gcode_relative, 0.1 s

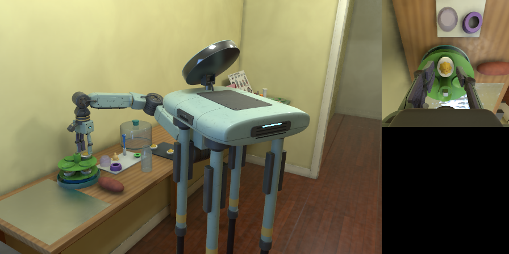R 539 443 138, 0 0 -100, -86 -51 0, 49. Base. Camera -940 686 755, 83 -46 -33, -48 -88 3

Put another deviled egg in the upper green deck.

G91 G1 X0.4 Y-7.4 Z18.8 A0.0 B-0.1 C0.4 S46.4
